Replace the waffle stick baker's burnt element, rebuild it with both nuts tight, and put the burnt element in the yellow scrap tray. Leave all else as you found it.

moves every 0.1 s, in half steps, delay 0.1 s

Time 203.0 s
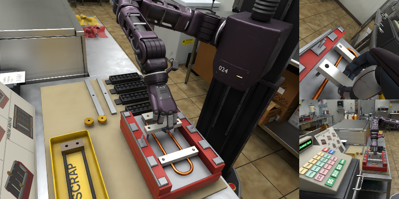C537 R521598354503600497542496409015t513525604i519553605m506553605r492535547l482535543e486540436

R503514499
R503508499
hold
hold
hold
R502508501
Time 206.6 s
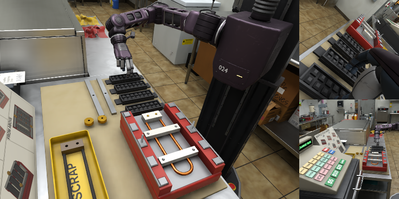C537 R487608442506599487542485410051t513507604i520571605m506571605r491533556l482532550e520562511

hold
hold
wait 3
R500500496
hold
hold
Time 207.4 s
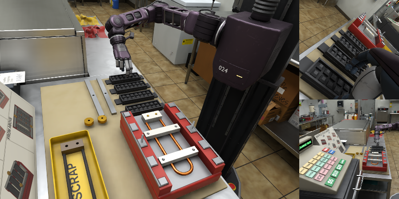C537 R486609443506599487542486410051t513507604i520571605m506571605r491533556l482532550e520561511

hold
R501514498
R501528498
R500532500
R501526498
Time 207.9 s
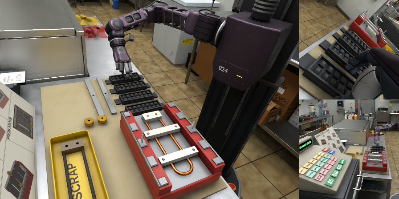C537 R486612443506599488542486410051t513507604i520571605m506571605r491533556l482532550e520561511

R503514499
hold
hold
Rt500506500i500495500m500495500
hold
R501500498i500495500m500495500
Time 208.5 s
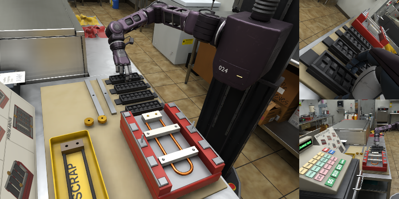C537 R486615443506599488542486410050t512508604i520571605m506571605r491533556l482532550e520561510

Rt500505500i499500500m499500500
Ri500501500m500501500
Rt501507499i500496499m500496499
R501500498t502522495i499487498m500487497r500500498l500501499
Rt503535488i498479496m499480494l501500498
Rt504538485i498478495m499479493r500500497
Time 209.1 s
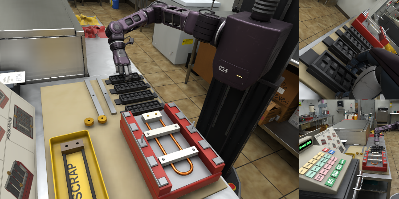C537 R486615443506599488542486410039t513515604i520567605m506567605r491533555l482533549e520561510

R501494498t504539485i498478495m499478493l501500498
R501486498t504539484i498478495r500500497l500500498
R501476498l500500498
R501470498m500480493r500500498l500500498
R501476498r500500498
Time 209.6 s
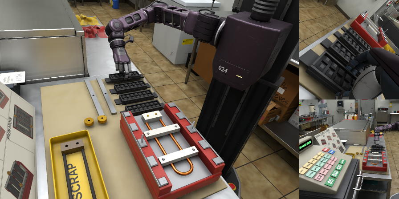C537 R486612443506599488542486410038t512514605i519565605m505565605r491533551l482533546e520561511

R501488498
Rr500501498l500501498
hold
hold
R511482478
R520466454t505540483r500501499l500501499
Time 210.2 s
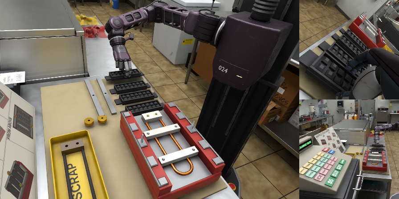C537 R487609442506599487542486410038t512514605i520565605m506565605r492534549l482534543e520561511

R531458424
R538458407
R544460397
R546462393m498480493r500501499
R547466394500502500500
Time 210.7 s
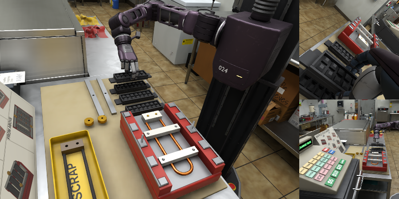C537 R495600422506599488542487410038t512515604i520565605m506565605r492535548l482535543e513558506

R546466393
R546468393
R546470393e441472415
R546472393e445464408
R546472391500502500500
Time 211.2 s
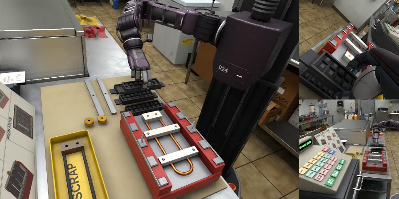C537 R505593396506599489541487410038t513515604i519565605m504565605r492536547l482535542e497553489

R546474391
R546474391
R547476390e476462379
R547478390e487460379
R546482391500502500500
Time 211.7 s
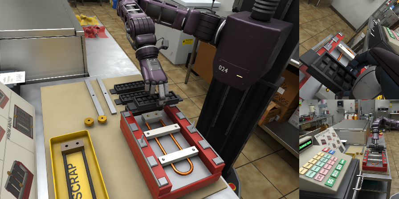C537 R516587368506599489541488410038t513515604i519565605m504565605r492536547l482535542e487543460

R546484391
R546488391t503540483i499479495r500501500
R547492390e524480383
R546502391499502502500
R544512397
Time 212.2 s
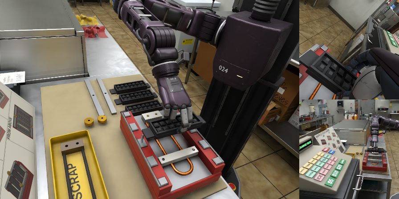C537 R527585341506599490540488409038t512515604i520565605m505565605r492536547l482535542e488537430

R534526423
R521534450
R509524478
hold
hold
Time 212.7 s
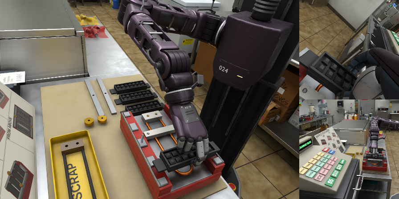C537 R533591327506599490540489409038t511515604i520565605m505565605r492536547l482535542e494539412

hold
hold
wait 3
R505512504
R505526504501500498500
R505530504
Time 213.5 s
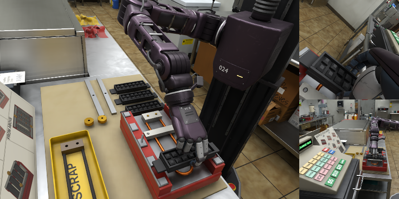C537 R533593327506599490540488409038t511515604i520565605m505565605r492536547l482535542e494540412

R502524501t503532490i498484497m500485496
R504512501t501511498i500495499m500495499
R504504500t500499500i500501500m500501500e503494497
Rt500497500i500503500m500503500
R502500501t500496500i500505500m500505500
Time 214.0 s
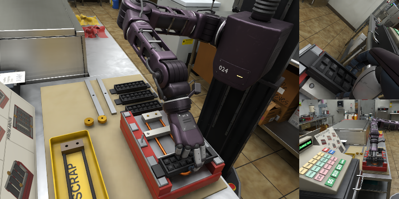C537 R534597327506599490539488409041t511512605i520566605m505567605r492536547l482535542e493542411

R502500501t501490499i500510500m500510500r500498502l500499501
Rt501493500i500506500m500506500r500499503l500499504
Rt501497500i500501500m501500500r500498506
R502488501t501502500i500497500m500497500l501499505
R502470501m500497500r500500502
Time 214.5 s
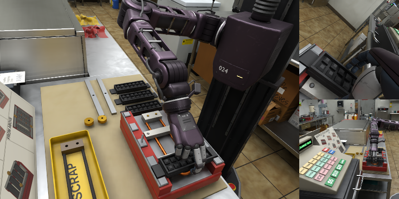C537 R533597327507599490540488409055t512505604i520573605m505573605r492534552l482533547e494542411

R496462516r500500502l501499503
R486472542
R473484571500498500500
R464494593r500500502l500500501
R459502606500498500500e468504610
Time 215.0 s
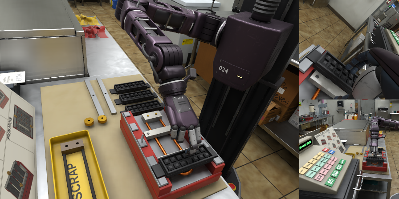C537 R528591340506599490540488409052t513507604i520572605m505571605r492534555l482532550e489539425

R457510610e475506619
R457512610500498500500
R460514609
R457514610
R457516610500498500500
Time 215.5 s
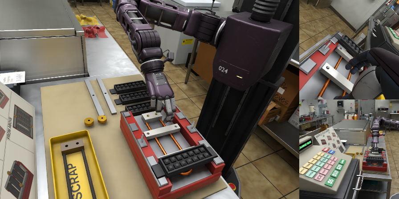C537 R517594367506599489541487410052t513507604i520572605m505571605r492534556l482532550e486544456

R458518608
R458520608e535528621
R457520606
R456520607
R456522607500498500500
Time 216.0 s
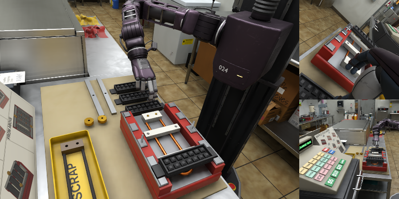C537 R508598392506599488541486410052t513507604i520572605m505571605r492534556l482532550e493551480

R456524607
R457528606
R457532606502498501500
R461532594e555520551
R472534573e540518535
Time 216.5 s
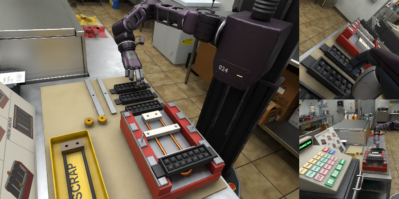C537 R496605421506599487543486411052t513507604i520572605m505571605r492534556l482532550e511558504

R481528544
R490516520
hold
hold
R503498499499500502500
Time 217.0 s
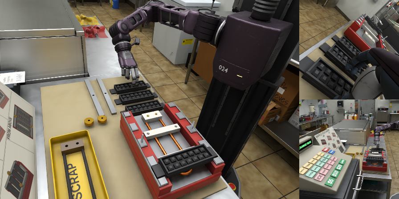C537 R494609427506599488543486411052t513507604i520572605m505571605r492534556l482532550e514559507

hold
R501500498500500500500
hold
hold
hold
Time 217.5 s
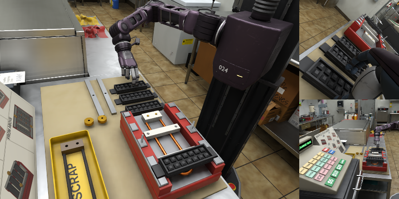C537 R494609427506599487543486411052t513507604i520572605m505571605r492534556l482532550e514559507

hold
R501514496
R502528494
R501532496
R501526498
R501514498
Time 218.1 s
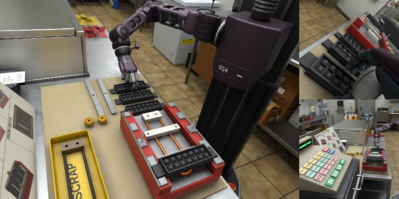C537 R494614427506599487543486411052t513507604i520572605m505571605r492534556l482532550e513559506

R501506498
hold
Rt500506500i500495500m500495500
hold
Ri500495500m500495500
R501500498t500505500i500498500m500499500
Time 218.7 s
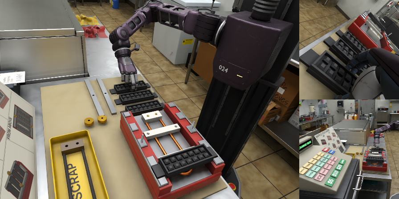C537 R494615427506599487543486411046t513510604i520568605m505568605r492534556l482532550e513559506

Rt500505500i500501500
Rt500505500i500501500
Rt500506500i500496500m500496499
Rt501521496i499487499m500487497r500500498l500500498
Rt503535488i498480496m500480494
Rt504538485i498479495m499479493r500500497l501500498
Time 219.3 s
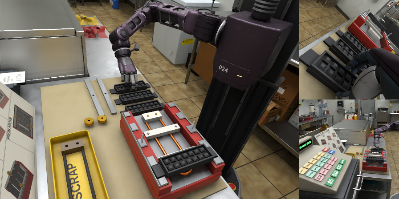C537 R494615427506599487543486411038t513515604i520566605m506566605r492534554l482533549e513559506

Rt504540484i498478494m499478492l501500498
R501494498r500500498
R501486498r500500498l500500498
R501476498t504540483r500500498l500500498
R503470499
R503476499r500500498l500500498
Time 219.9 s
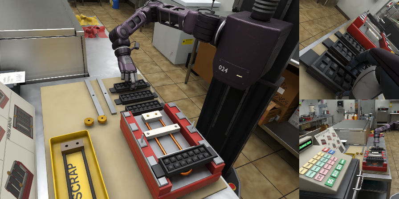C537 R494613427506599487543486411038t513515605i520565605m505565605r492534551l483533546e513559506

hold
hold
Rr499501498l500501499
hold
hold
R510484474
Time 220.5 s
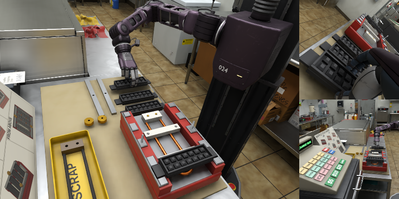C537 R494610427506599487543486411038t513515605i520565605m505565605r491535548l482534544e514559506

R523468447
R533456421
R536452411
R539448404502502501500
R541450404
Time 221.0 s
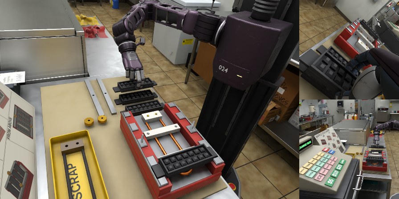C537 R500602411506599488543486411038t513515605i520565605m505565605r491535548l482534544e506556500

R542450403
R540452402
R540454402499500502500e454460409
R543456401
R542458403
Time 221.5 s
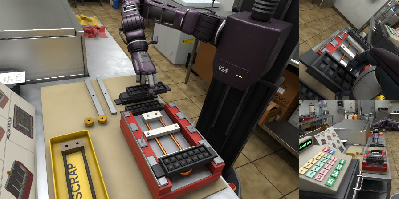C537 R510589384505599489542488410038t513515605i520565605m505565605r491535548l482534544e490547474

R543460399500502500500
R542466398
R544470397e494456388
R544480397
R542490398499502502500
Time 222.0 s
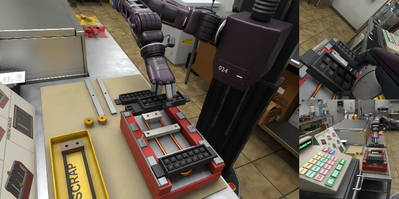C537 R521581358505599490542489410038t513515605i520565605m505565605r491535548l482534544e487536445

R539510406
R533528421
R522544448
R511550472e505516465
R504534491
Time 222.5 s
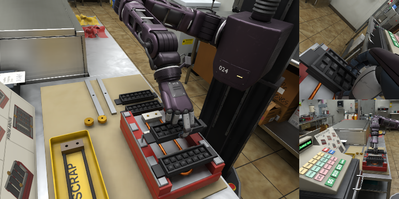C537 R527589341505599490541489410038t513515605i520565605m505565605r491535548l482534544e489537426

hold
hold
hold
hold
R500512500
R500526500i498479495m499479494r500501499l500501499
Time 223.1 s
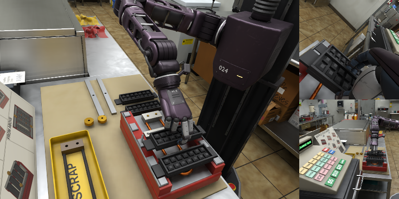C537 R527591341504599489541488410038t513515605i520565605m505565605r491535548l482534544e489538426

R502530501
R503524499t503532489i499484497m500484496
R504514500t501511498i500494499m501494498l500500501
Rt500499500i500501500m501501500r500499501
R502504501502500501500t500497500i500503500m500503500
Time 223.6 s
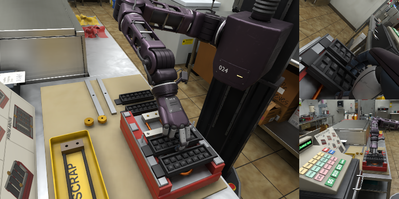C537 R527597341504599489541488410040t513513605i520565605m505565605r491535547l482534543e488541425

Rt500496500i500505500m500505500l500499500
Rt500491499i500510500m500511500r500499502l501498502
Rt500493499i500507500m500511499r500498503l500499503
Rt500497500i500501500m500512500r500499505l501500503
Rt500501501i500497500m500512500l500500502
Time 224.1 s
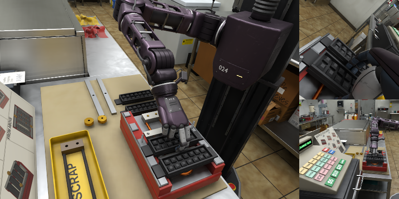C537 R527597341504599489541488409055t513505604i520574605m505571605r492533551l482533546e488541425

Rt500503500m500512500
Rt500502500m500513500r500500502l500500501
Rm500513500l501500501
Rm500514500l501500501
Rm500514500r500501501l500500501
R506492496m500515500l500500502
R506474496
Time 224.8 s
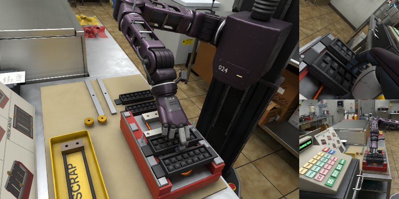C537 R527597341504599489541488409052t513507604i520571605m505572605r492534555l482533548e488541425

R500464506m500514499
R492468527
R480484557m500502500
R468496584m500489501e484502590
R463506597498500499500m500485501e486512608
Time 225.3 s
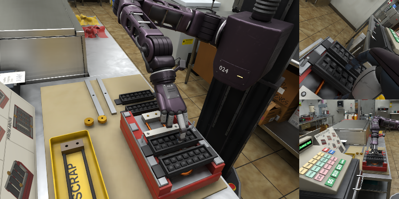C537 R524591348504599490541489409059t513507604i520571605m505586605r492534555l482533550e487539432

R463512601e492522615
R463518601e500528616
R463520601m500498500
R464522600501498498500
R464524600
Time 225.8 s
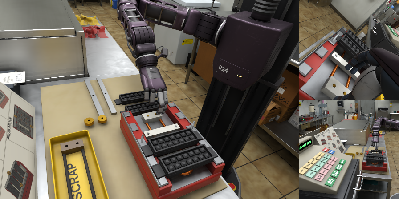C537 R513595376505599488541487410052t513507604i520571605m505572605r492534555l482533550e488546466

R462526599
R462530599500500500500
R463532597
R463536597
R468538582
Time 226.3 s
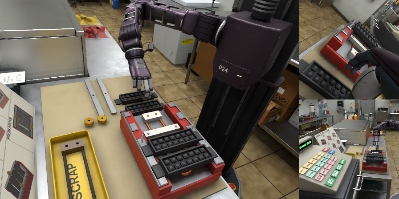C537 R505602399505599487541486410052t513507604i520571605m505572605r492534555l482533550e497553487

R477538560
R486530535
R494516515
hold
R501500498500500500500
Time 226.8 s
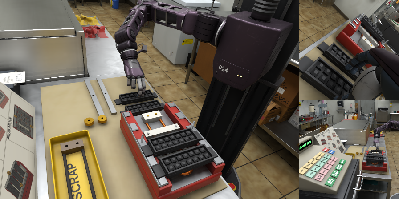C537 R501609411505599487541486410052t513507604i520571605m505572605r492534555l482533550e505556498

hold
hold
R503512499
R503526497
R503532497
R501526498
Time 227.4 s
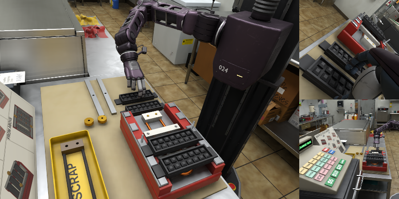C537 R501612410506599487541486410052t513507604i520571605m505572605r492534555l482533550e504556497

R500514500
hold
R503500499
Rt500505500i500496500m500495500
hold
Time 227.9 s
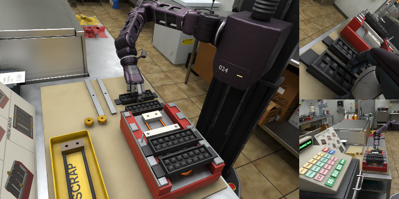C537 R501615411506599487541486410051t512507604i520571605m505571605r492534555l482533550e504557497

Ri500495500m500495500
Rt500504500i500495500m500499500
Rt500504500i500500499
Rt500504500i500501500
Rt501513498i499492499m500492498r500500499l500500499
Rt502528492i498483497m500484495r500500497l500500498
Rt504539485i498477495m500478493l501500498
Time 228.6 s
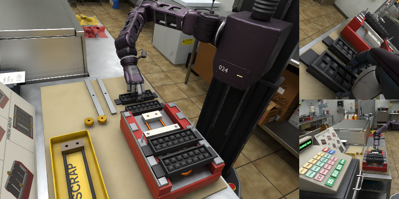C537 R501615411506599487541486410040t513514604i520567605m505567605r492534555l482533549e504557497

R501494498t504538485l501501498
R501486498t504539484i498477494m499478493r500500498l501501498
R501476498r500500498
R503470499r500500498l500500498
R503476499
